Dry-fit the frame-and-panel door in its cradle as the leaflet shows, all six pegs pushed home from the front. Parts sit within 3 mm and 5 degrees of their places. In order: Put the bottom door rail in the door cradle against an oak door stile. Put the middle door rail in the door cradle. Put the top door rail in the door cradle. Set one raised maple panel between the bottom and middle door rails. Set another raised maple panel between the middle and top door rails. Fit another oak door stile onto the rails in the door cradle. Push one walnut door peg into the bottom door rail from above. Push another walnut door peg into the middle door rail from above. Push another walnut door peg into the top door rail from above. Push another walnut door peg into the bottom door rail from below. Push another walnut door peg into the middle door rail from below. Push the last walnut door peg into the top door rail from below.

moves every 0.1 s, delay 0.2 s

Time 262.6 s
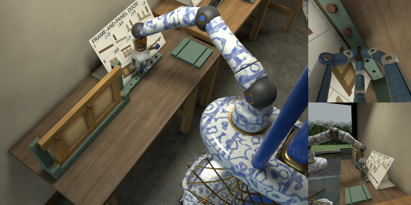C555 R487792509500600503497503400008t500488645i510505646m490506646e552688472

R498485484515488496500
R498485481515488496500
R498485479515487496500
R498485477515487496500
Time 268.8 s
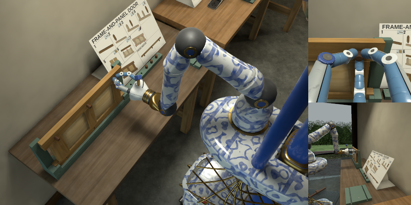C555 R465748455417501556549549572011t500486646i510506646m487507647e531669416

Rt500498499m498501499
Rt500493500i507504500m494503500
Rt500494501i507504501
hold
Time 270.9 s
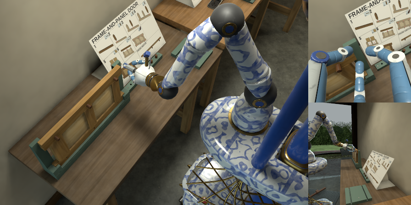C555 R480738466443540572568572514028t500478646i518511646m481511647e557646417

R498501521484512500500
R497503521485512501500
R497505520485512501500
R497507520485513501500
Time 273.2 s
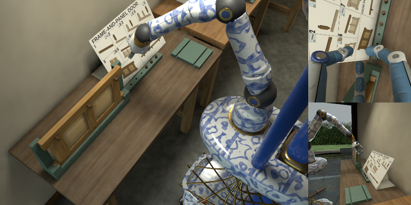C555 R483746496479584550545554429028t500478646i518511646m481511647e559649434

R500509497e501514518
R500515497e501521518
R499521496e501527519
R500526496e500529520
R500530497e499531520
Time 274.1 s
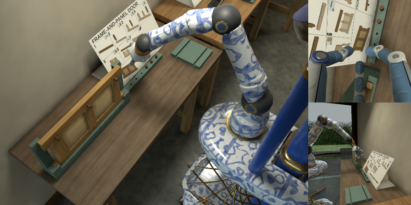C555 R483761496479584550545554429028t500478646i518511646m481511647e558664434

R500524497e501529519
R500523497e501528519
R500522497e502527518
R500523496e501528518
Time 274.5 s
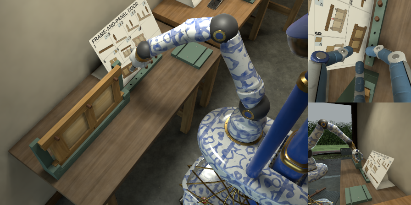C555 R483770496479584550545554429028t500478646i518511646m481511647e558673434

R500524496e501529519
R500524497e501529519
R500521498e502528518
R500515497e504525517
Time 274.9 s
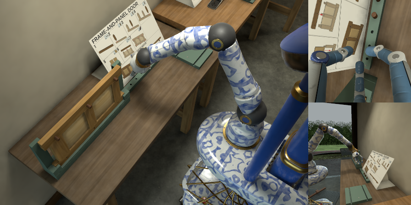C555 R483779496479584550545554429028t500478646i518511646m481511647e558682434

R500508497e503516517
R500504497e501509517
Re500506518
hold
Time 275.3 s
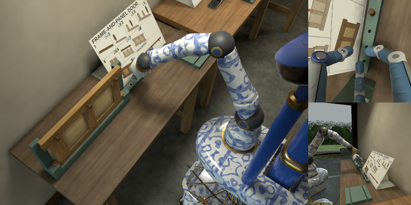C555 R483783496479584550545554429028t500478646i518511646m481511647e559687434

hold
R502502501497503500500
R504502507494507501500
R506500514491510501500
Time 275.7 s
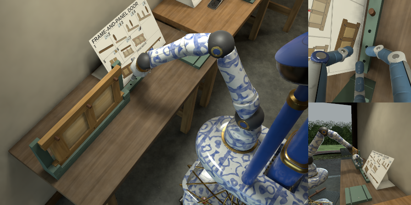C555 R483784497480585549544553427028t500478646i518511646m481511647e559687434

R507499517488511501500
R509498519486512501500
R510499520486513500500
R509502520486514499500e504529550
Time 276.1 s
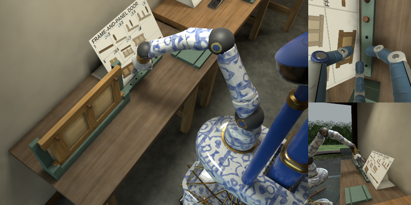C555 R486783504486592538530540414028t500478646i518511646m481511647e561689442

R509506520486514499500e504536555
R511509520485514498500e503542556
R510511517486514497500e500548553
R508514514487513497500e496551548
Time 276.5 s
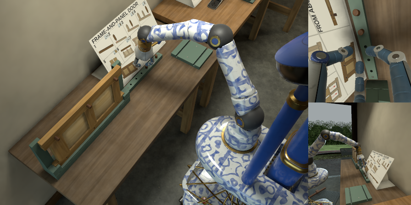C555 R491784513493598520512520403028t500478646i518511646m481511647e563697456

R507515511488511497500e493552542
R504513505490509497500e491547533
R502510501493507498500e491542526
R501506498
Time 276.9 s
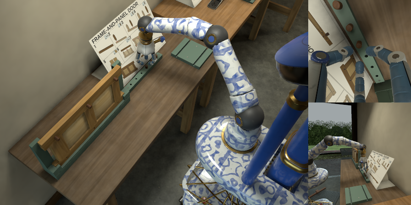C555 R494790519500600502496502400028t500478646i518511646m481511647e562710468

hold
hold
hold
hold
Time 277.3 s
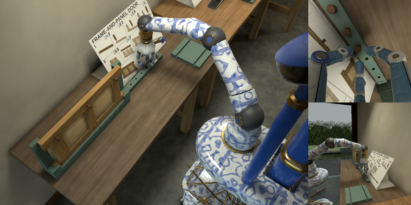C555 R494791519500600499493499400028t500478646i518511646m481511647e561712470

hold
R500499497
R500499498
hold
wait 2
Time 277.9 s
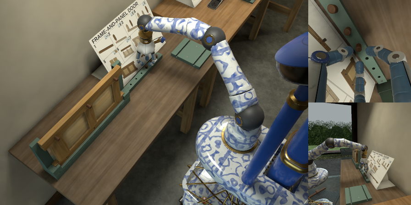C555 R494791519500600499493499400028t500478646i518511646m481511647e561712469

R500508497
R500515498t500502500i498499500m503498499e499532520
R500518498t500504500i496498500m505497499
R501517498t500504500
R500510497t500504500i496498500m504498500
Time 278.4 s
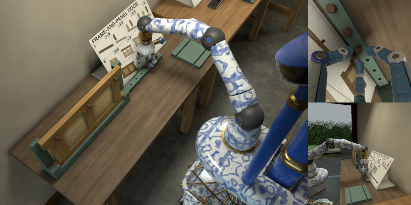C555 R493795519500600499493499400026t500479646i518510646m482511647e562715472

R500503497t500504500i496498500m503498500
R501500497t500504500i496498500m503498500
Rt500504500i496498500m504498500
Rt500504500i496498500m504498500
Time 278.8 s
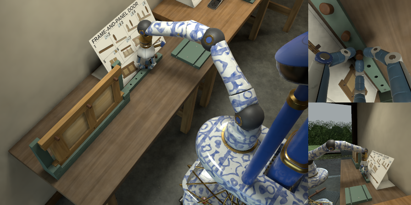C555 R494798519500600499493499400015t500484646i513508646m487508646e562716473

Rt500501500i499499500m501500500
Rt500507496i490494494m510494494
Rt500515491i481488486m519489486
R500499497t500520488i475485481m525485481
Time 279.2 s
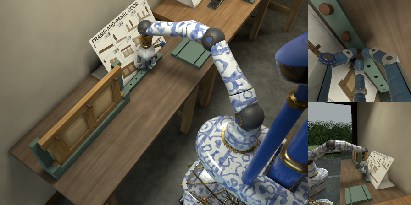C555 R494798519500600499493499400012t500486647i511507647m488507647e562716473

R500491497i476486482m524486482
R500482497m523486483
R500479495503498501500
R500480491507496501500
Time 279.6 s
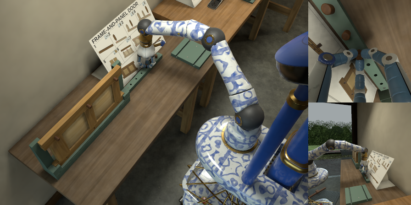C555 R494794519500600500493500400008t500488646i509506645m490506645e562715472

R498479483512495501500
R496479473515493501500
R494479461516492501500
R493480453516492501500
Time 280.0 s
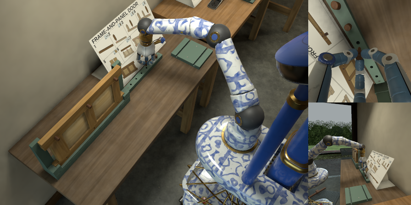C555 R493786514498599515500515401008t500488646i509506645m490506645e566703464

R490483447516492502500
R489487445515492502500
R488490444514492502500
R486492443513492502500
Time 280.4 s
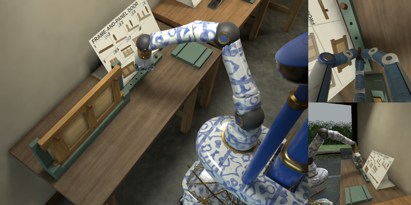C555 R489778494492593537511538408008t500488646i509506645m490506645e567689447

R485494443512492502500
R483497444511492503500
R482500445511493503500
R481501445511493503500
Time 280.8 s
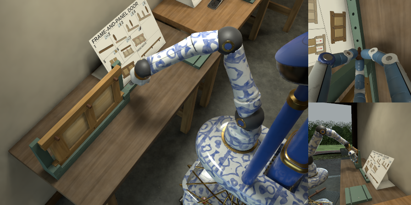C555 R484774474484585551518553417008t500488646i509506645m490506645e565684436

R479504445511492504500
R478505447510492505500e488506495
R477507448510493505500
R476508449510493505500i478486483m522485483
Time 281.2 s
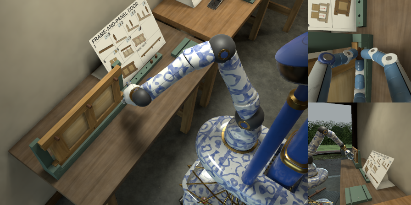C555 R475774449471573562523569431008t500488646i509506645m490506645e556686425

R474510449510492506500
R473511450510492506500
R472512451510492506500
R471513452509492507500
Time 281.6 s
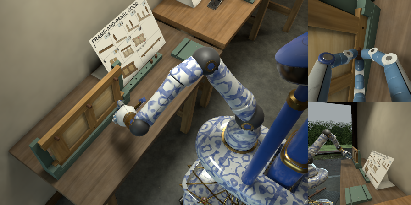C555 R464777429459560568524580445008t500488646i509506645m489506645e542694416

R470514453509491508500
R469514454510491508500
R469515454510491508500
R468516455510491508500
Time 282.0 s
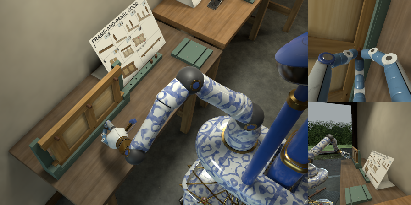C555 R452782409445546570522589459008t500488646i509506645m489506645e530707403

R467517456510490509500
R466518457511490509500
R465518460512489510500
R466517464512489510500
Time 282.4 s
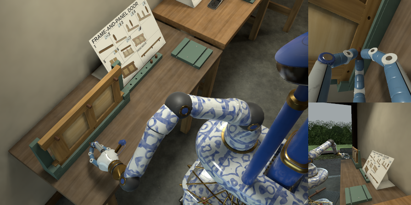C555 R439788391433529568515596475008t500487646i509506645m489506645e523724388

R470514474512489510500
R475510483511490509500
R482507492509492507500
R487504497507494505500
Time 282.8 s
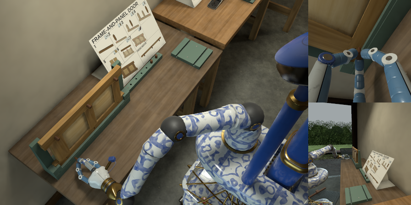C555 R429793380423510562506599492008t500487646i509506645m489506645e521737380

R492502499
R495502499501498501500
hold
hold
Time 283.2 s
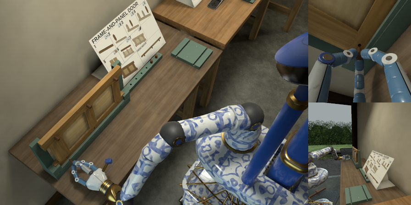C555 R425794379418500557500600500008t500487646i509506645m489506645e520743378

hold
hold
R497502498
R496502498
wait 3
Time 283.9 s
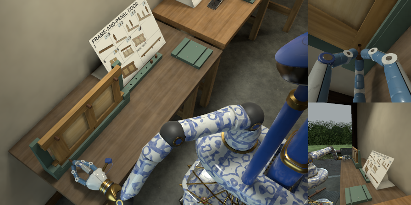C555 R425794379418500557500600499008t500487646i509506645m489506645e520743378

R494503499501501501500
R491504502501502501500
R490504502
R491502502
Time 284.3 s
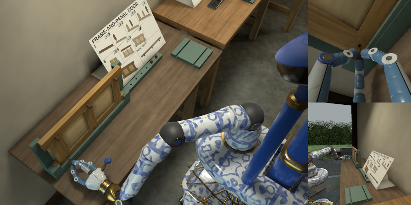C555 R423794380419499558499600500008t500487646i509506645m489506645e520745378

R491501502501500500500
R490502503
R489502504
R488502504
